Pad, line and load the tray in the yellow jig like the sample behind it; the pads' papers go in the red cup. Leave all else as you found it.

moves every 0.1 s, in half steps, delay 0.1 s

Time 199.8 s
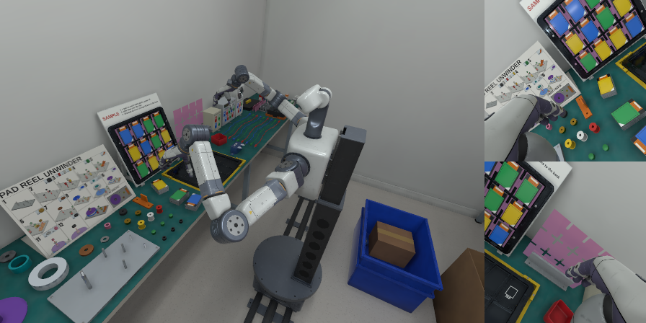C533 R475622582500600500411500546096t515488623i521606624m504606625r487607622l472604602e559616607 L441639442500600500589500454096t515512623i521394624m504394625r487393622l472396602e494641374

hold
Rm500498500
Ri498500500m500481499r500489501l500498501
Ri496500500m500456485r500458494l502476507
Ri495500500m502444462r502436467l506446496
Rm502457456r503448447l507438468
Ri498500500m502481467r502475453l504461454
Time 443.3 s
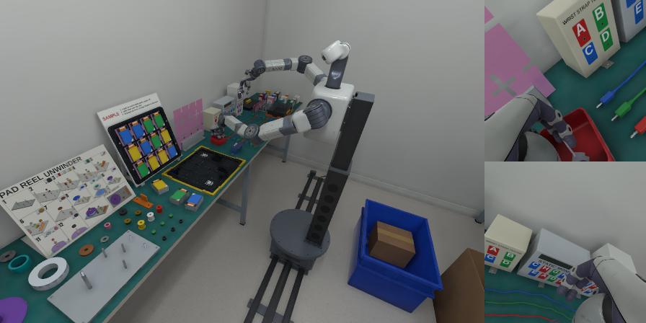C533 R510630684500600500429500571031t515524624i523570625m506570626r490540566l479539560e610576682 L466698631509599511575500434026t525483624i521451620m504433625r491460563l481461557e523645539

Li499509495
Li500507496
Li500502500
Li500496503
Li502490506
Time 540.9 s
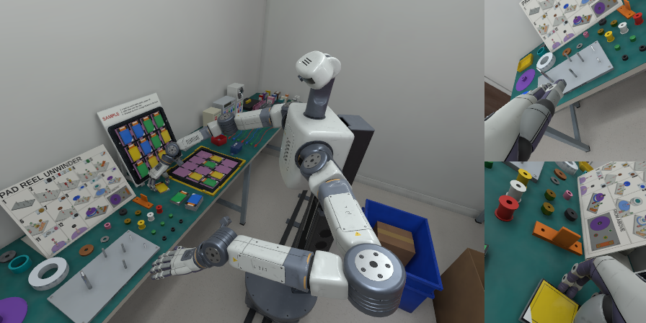C533 R397708496498600501427499432054t514506624i524575625m507575625r490540558l479540553e486628535 L465669351500600500597500476029t556396574i527356597m504347602r482355597l460376584e561598310

R527440518500496500500i500494500r500501499l500501499
R553436532500494500500
R581448548500490500500
R604470561498488499500r500502499l500501499
R620490570498486499500e580472613
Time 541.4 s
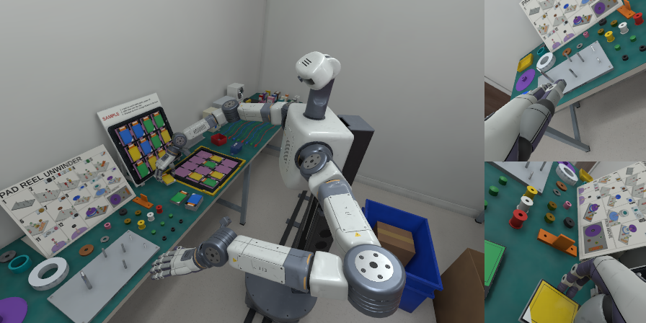C533 R408696502498600501430499428054t514506624i524575626m507575625r490541557l478541551e490617552 L465669351500600500597500475029t556396574i527356597m504347602r482355597l460376584e561599311

R623500572498486499500e586476602
R625500574500484500500e595480594
R623500572501484498500e596484582
R622500574501484498500
R622502574498486499500
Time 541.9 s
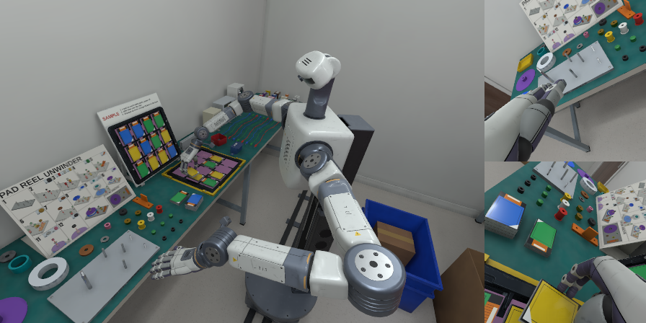C533 R437695519497600501439499421054t514506624i524575626m507575625r490543556l478542551e511611576 L465669351500600500597500476029t556396574i527356597m504347602r482355597l460376584e561598311

R622502574498486499500
R623500572498486499500
R618500569500486497500
R609500564501486498500
R589508554501488498500
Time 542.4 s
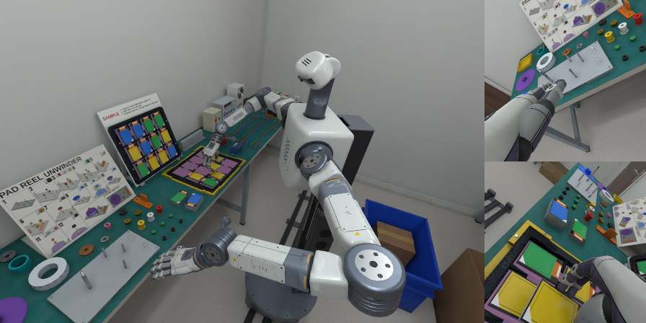C533 R466695536498600500448499414054t514506624i524575626m507575625r490543556l478542551e538608590 L466668351500600500597500475029t556396574i527356597m504347602r482355597l460376584e561599311

R566518539500492500500
R542530527498494499500
R530538517
R517532510
R508518506
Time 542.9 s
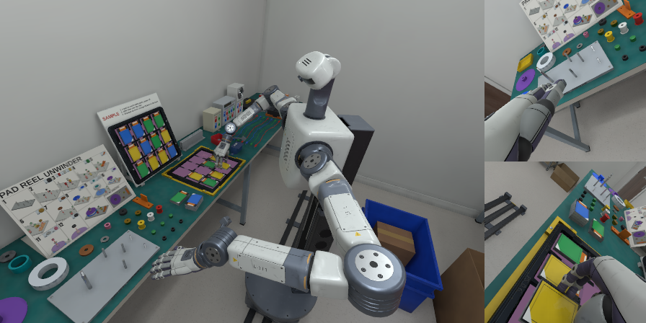C533 R479701544498600499454498411054t514506624i524575626m507575625r490543556l478542551e549606592 L465669351500600500597500476029t556396574i527356597m504347602r482355597l460376584e561599310

hold
R500500500
hold
hold
R498508496
R496516495500498500500
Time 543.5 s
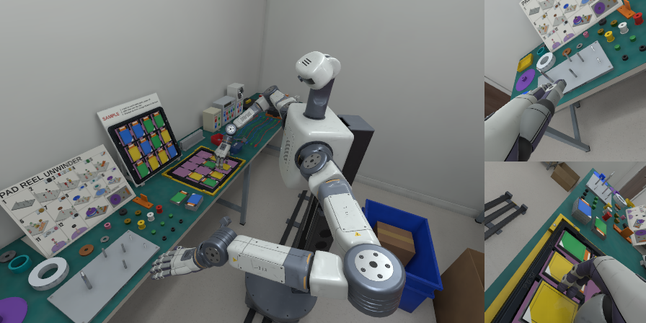C533 R479702544498600499453499411054t514506624i524575626m507575625r490543556l478542551e549606592 L465669351500600500597500475029t556396574i527356597m504347602r482355597l460376584e561599311

R496522495
R497520498
R500514500
hold
hold
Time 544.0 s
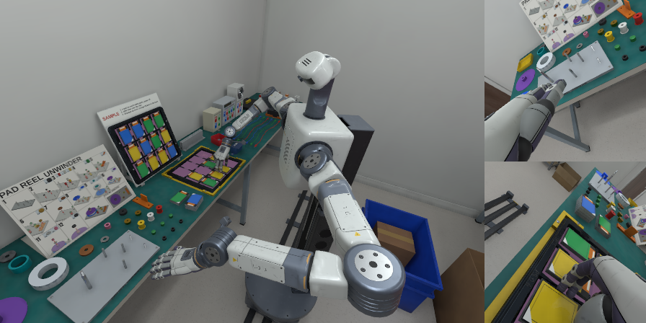C533 R479707544498600499454499411054t514506624i524575626m507575625r490543556l478542551e547608592 L465669351500600500597500475029t556396574i527356597m504347602r482355597l460376584e561599311

hold
R502500504t500505500i500497499m500498499
R504498508t500501500i500499500m500499500
R504494508t500498500i500502500m500502500
R502488504t500496500i500504500m500505500
R500482500t500494500i500513500m500513500r500499502l500499501
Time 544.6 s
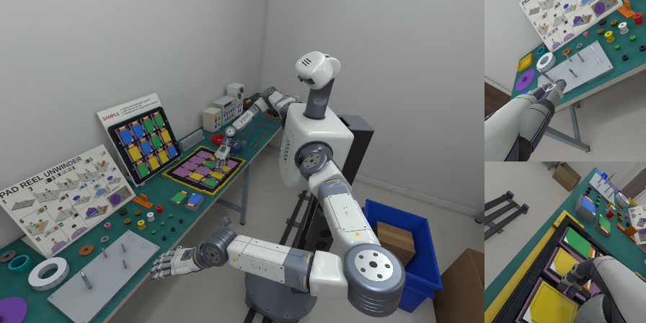C533 R480706545498600499454499411057t514504624i524576626m507576625r490543556l478542551e548607592 L465669351500600500597500475029t556396574i527356597m504347602r482355597l460376584e561599311

R500476500t501497500i500513499m500511500r500497503l501497503
R498470499t501502500i499509499r500498506l500499504
R495466496500502500500t501506500i499502499r500499504l500499503
R482466477500516500500t500505500r500500503l501500506
R466466455500530500500r500500502
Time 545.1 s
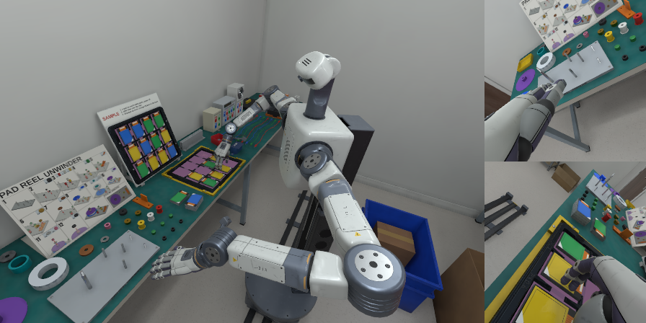C533 R479700544498600499454499411070t515503624i524588625m507588625r490540561l478540554e550605592 L465669351500600500597500476029t556396574i527356597m504347602r482355597l460376584e561599311

R454476438500540500500r500500502
R452488437500540500500r500500502e455504494
R452498437500540500500r500500502e450510490
R453498440500540500500r500500502e450520487
R454500438500542500500r500500502e452536484
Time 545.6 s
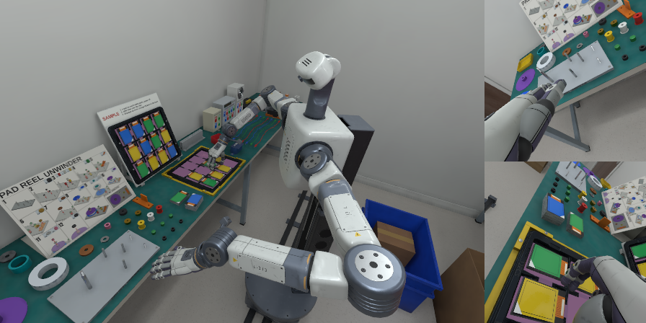C533 R469696531498600501429499430067t515506624i523588625m507588625r490540564l479539559e541607591 L465669351500600500597500476029t556396574i527356597m504347602r482355597l460376584e561599311

R452500437500542500500e452546481
R444500428500548500500e442562471
R434500415500558500500e424576455
R424498405499564502500
R422500404500566503500
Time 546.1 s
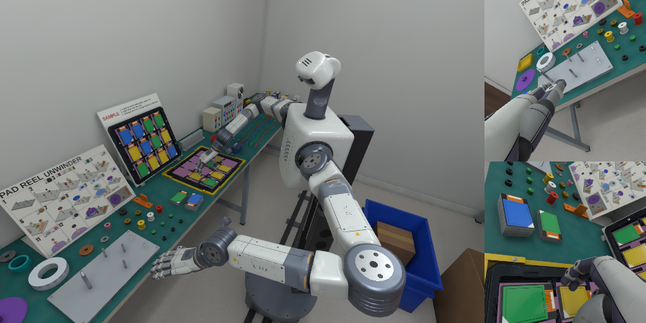C533 R456696513499600501407500462067t515506624i523588625m507588625r490540566l479539559e525622582 L466668351500600500597500475029t556396574i527356597m504347602r482355597l460376584e561598311

R423500402502566501500
R425500404502564501500
R426498405502562501500e398554379
R431500408500560500500
R439502422501552498500
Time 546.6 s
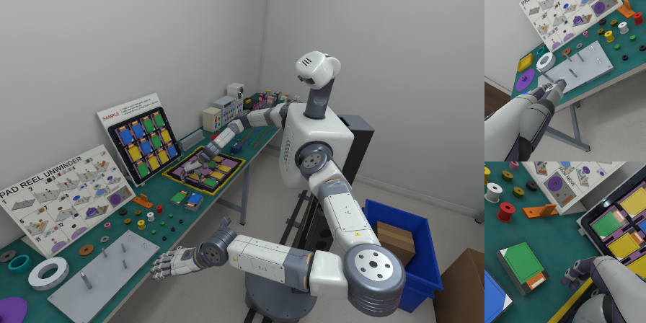C533 R438696491499600501401499514067t515506624i523588625m507588625r490540566l479539559e502637556 L465669351500600500597500475029t556396574i527356597m504347602r482355597l460376584e561599311

R451508436501542498500
R465516454502532501500
R475524466502522501500
R486522482502514501500
hold
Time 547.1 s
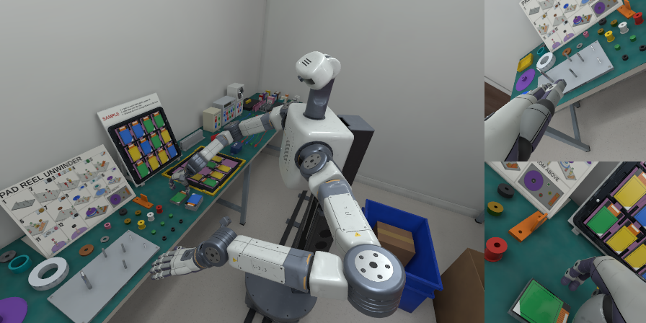C533 R429698478500600502409499541067t515506624i523588625m507588625r490540566l479539559e494642539 L465669351500600500597500475029t556396574i527356597m504347602r482355597l460376584e561599311

hold
hold
R500508500t500499500i500501500m499501500
R500518500
R500524500
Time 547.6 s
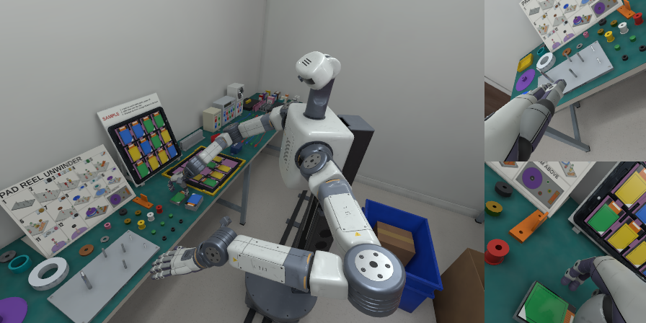C533 R428700477500600502410499543068t515505624i523588625m506588625r490540566l479539559e494644537 L466669351500600500597500475029t556396574i527356597m504347602r482355597l460376584e561599311

R500526500
R500526500
R500524500
R500516500
Re497496500
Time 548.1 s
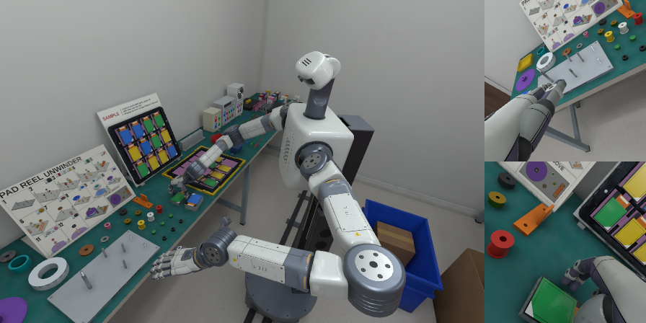C533 R428706477500600502410499543069t515505624i524589625m506589625r490540566l479540559e495646536 L465669351500600500597500476029t556396574i527356597m504347602r482355597l460376584e561599311

hold
hold
hold
Rt500505500i500493500m500495500
hold
Rt500505500m500495500
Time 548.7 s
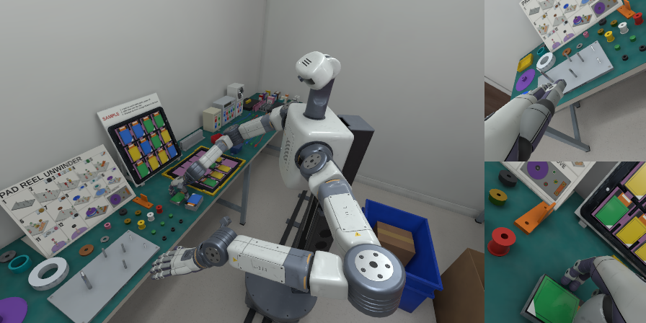C533 R428707477500600502410499543067t515506624i523588625m506588625r490540566l479539559e494645536 L465669351500600500597500475029t556396574i527356597m504347602r482355597l460376584e561599311

Rt500505500i500494500m500495500
Rt500504500m500495500
Rt500499500i500500501m500495500
Rt501500500i500500501m501500500
Rt500505500i500498500m500499500r500500499
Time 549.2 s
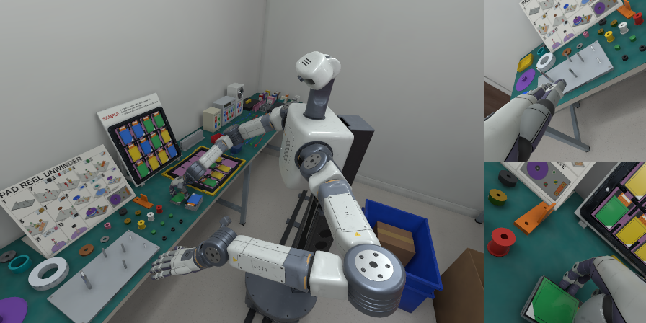C533 R428707477500600502410499543056t515509624i524581626m506580625r490540566l479540559e494645536 L465669351500600500597500476029t556396574i527356597m504347602r482355597l460376584e561599311

Rt500508500i500496500r500500497l500500497
Rm500498500
R500488503498498499500m500497500r500500497
R502466511498494499500i500496499r500500497l500500498
R502448534500484500500l500500498
R505442564500470500500m500497499r500501498
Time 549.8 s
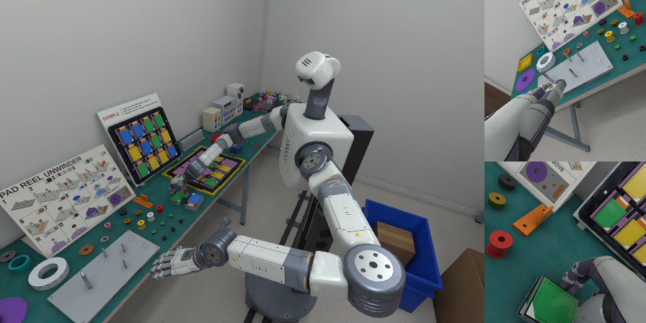C533 R428703478500600502409499541054t515511625i524580626m506581626r490540562l479540556e494644537 L465669351500600500597500475029t556396574i527356597m504347602r482355597l460376584e561599311

R509454594500456500500
R510474617500444500500r499501499l500501499e562444631
R513492630500436500500e576440629
R511500636500434500500e583434620
R513502632498434499500
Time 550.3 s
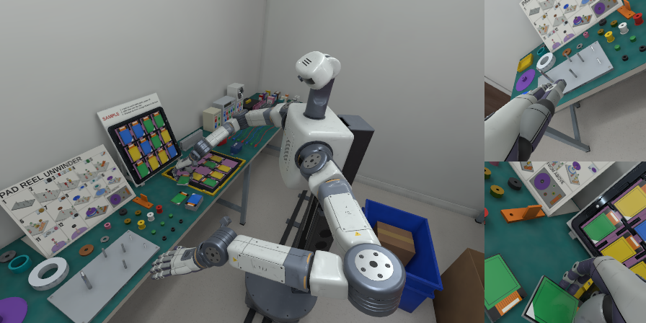C533 R430696503499600502400499501054t515511625i524580625m506581625r490541560l478540554e505633563 L465669351500600500597500475029t556396574i527356597m504347602r482355597l460376584e561598311

R512500634498432499500
R511500626498438499500e556434559
R507500610499446502500e540446540
R506500595499454502500
R507500588500456500500
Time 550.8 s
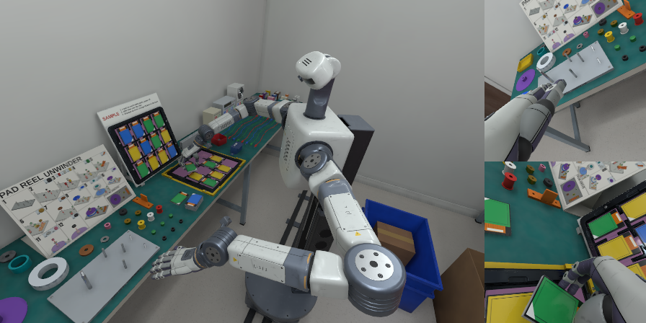C533 R433696532498600501412499453054t515511625i524580625m506581625r490541560l478541554e520618580 L466668351500600500597500476029t556396574i527356597m504347602r482355597l460376584e561599310

R507500588500456500500e523510510
R507500590500454500500e520528503
R509502592500452500500
R509502594500450500500
R508508586499456502500
